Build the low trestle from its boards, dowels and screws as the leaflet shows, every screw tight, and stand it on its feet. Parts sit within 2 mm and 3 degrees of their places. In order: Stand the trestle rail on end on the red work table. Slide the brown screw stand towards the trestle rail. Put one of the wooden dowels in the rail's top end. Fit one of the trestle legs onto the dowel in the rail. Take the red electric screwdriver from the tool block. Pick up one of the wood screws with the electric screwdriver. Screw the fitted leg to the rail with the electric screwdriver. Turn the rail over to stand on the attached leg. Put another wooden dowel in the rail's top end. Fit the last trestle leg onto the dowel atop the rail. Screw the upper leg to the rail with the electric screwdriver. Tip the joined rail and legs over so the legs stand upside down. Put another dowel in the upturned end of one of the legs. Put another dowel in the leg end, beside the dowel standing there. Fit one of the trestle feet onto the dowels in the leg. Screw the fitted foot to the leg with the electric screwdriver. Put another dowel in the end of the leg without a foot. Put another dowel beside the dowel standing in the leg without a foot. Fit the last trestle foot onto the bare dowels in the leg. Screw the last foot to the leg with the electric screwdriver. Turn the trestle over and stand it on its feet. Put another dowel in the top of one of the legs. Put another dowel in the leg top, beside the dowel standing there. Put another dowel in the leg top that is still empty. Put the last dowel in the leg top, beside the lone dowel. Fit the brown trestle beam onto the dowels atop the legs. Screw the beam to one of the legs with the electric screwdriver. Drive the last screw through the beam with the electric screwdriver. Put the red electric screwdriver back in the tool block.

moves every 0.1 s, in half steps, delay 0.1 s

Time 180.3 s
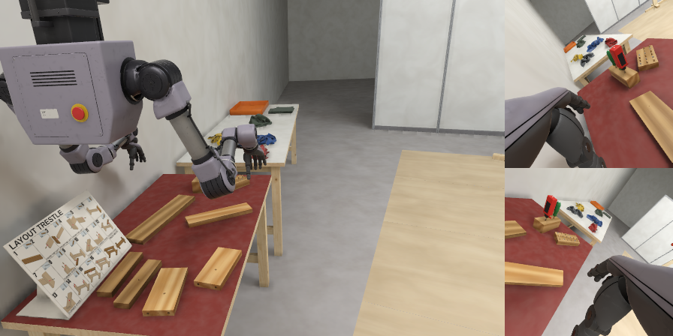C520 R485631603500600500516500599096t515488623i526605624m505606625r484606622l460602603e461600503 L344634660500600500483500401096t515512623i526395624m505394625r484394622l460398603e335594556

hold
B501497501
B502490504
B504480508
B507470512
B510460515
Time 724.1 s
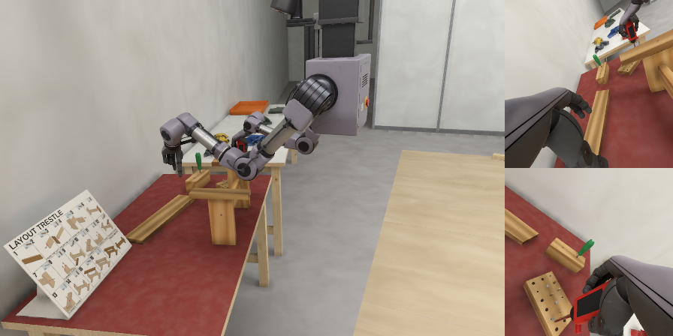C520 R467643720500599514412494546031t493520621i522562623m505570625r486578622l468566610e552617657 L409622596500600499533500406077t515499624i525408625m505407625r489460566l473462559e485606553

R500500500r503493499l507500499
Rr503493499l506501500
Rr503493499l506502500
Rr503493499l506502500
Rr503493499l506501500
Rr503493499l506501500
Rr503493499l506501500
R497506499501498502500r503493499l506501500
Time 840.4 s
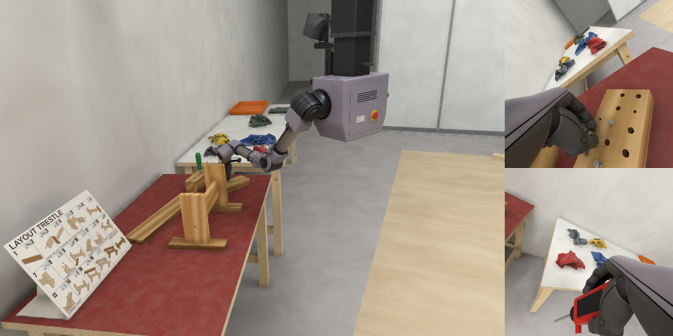C520 R577614820500600500423500564031t493519621i522561623m505570625r487577622l468565610e618610742 L448685725494600505504505400008t515465624i521443626m505442625r489460566l473462560e508634644

Rr503492499l506501499 Lt500496500m500505500
Rr503492499l506501499 Lt500496500m500505500
Rr503491498l506501500 Lt500498499i500500499m500501499
Rr503491498l506502500 Lt501493498i500502499m500502498r500500498l500500498
Rr503491498l506501500 Lt501492497m500503497r500500497
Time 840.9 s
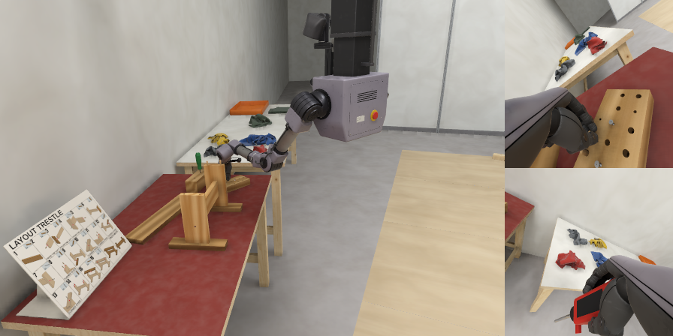C520 R577614820500600500423500564031t493519621i522561623m505570625r487577622l468565609e618610742 L448685725494600505504505400001t515463624i521448625m505446626r489460566l473462560e508634644

Rr503492499l506501500 Li500504499m500505498r500500497l500500497
Rr503492499l506501500 Lr500500497
Rr503492498l506501500 Lt500494498r500500497l500500498
Rr503491498l506501500 Ll500500498
Rr503491498l506501500 Lr500499497l500500498
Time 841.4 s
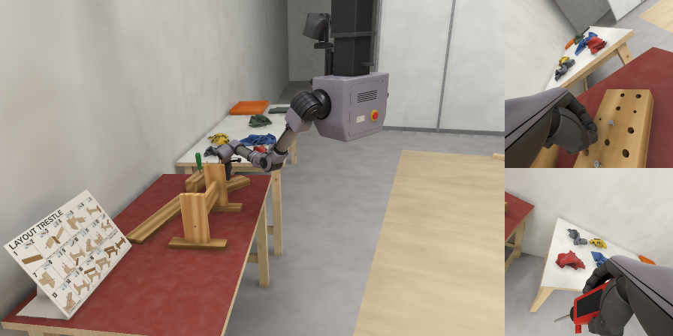C520 R577614820500600500423500564031t493519621i522561623m505570625r487577622l468565610e618610742 L448685725494600505504505400000t515461624i521449625m505446625r489460561l473462556e508634644

Rr503492499l506501500 L499498503
Rr503492499l506501500 L499480503r500499497l500499498
Rr503492499l506501500 L500456500
Rr503491498l506501500 L491430493500496500500
Rr503491498l506501500 L481416481500492500500r500499499l500499498
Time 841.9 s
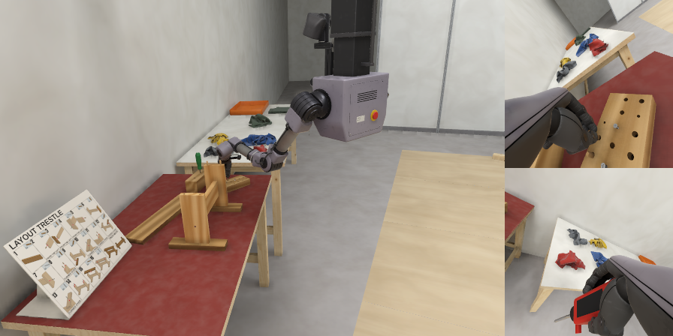C520 R577614820500600500423500564031t493519621i522561623m505570625r487577622l468565610e618610742 L448679725494600505505505400000t515461624i521449625m505446625r488458557l473462553e508634644

Rr503491498l506501500 L459424462500482500500
Rr503492499l506501500 L437440442499472498500
Rr503492499l506501500 L425454427499466498500
Rr503492498l506501499 L422456424500466500500
Rr503491498l506501499 L422456424500466500500
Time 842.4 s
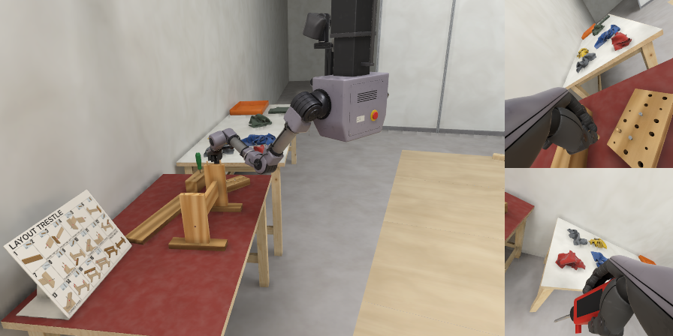C520 R577614820500600500423500564031t493519621i522561623m505570625r487577622l468565610e618610742 L434662712493600504526505404000t515461624i521450624m505446625r488458556l472461551e501634636

Rr503491498l506501500 L422454426500466500500
Rr503492499l506502500 L423454428498466501500
Rr503492499l506501500 L422456424498464501500
Rr503492499l506501500 L424458425499464498500
Rr503491498l506501500 L423458421499464498500
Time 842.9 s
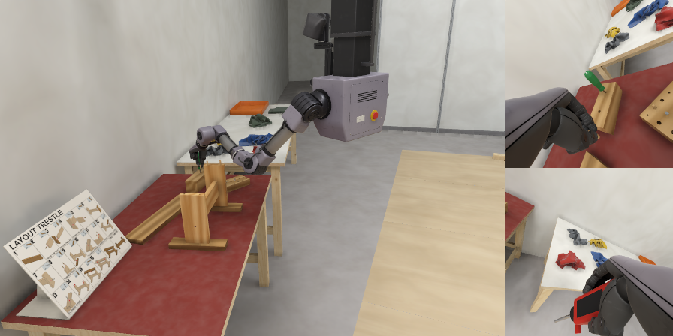C520 R577614820500600500423500564031t493519621i522561623m505570625r487577622l468565609e618610742 L414650692493600501554505416000t515461624i521450624m505446625r488458556l472461551e490630623

Rr503491498l506501500 L431464431500468500500
Rr503491498l506501500 L440470441500472500500
Rr503492498l506501500 L457478456500480500500
Rr503492498l506501500 L473484472498488501500t499494498i500501500m500505497l500499499
Rr503492499l506501500 L486492486498494501500
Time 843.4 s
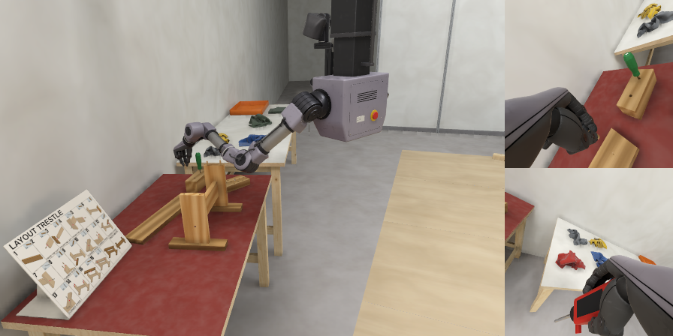C520 R577614820500600500423500564031t493519621i522561623m505570625r487577622l468565610e618610742 L399642677494600499573504432000t515461624i521449625m505446625r488458556l472461551e481623614

Rr503492499l506501500
Rr503492499l506501500 L500500500
Rr503491498l506501500
Rr503491498l506501500
Rr503492498l506501500 B495496508
Rr503492499l506501500 B486489523
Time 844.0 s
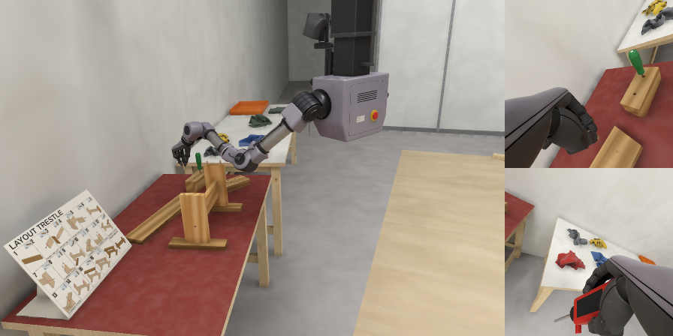C520 R577614820500600500423500563031t493519621i522561623m505570625r487577622l468565610e618610742 L398642675494600499574504433000t515461624i521449625m505446625r488458556l472460550e480622614

Rr503492499l506501499 B476479542
Rr503492499l506501499 B468472555
Rr503491498l506501500 B464468562
Rr503491498l506502500 B464468562
Rr503491498l506501500 B468472554
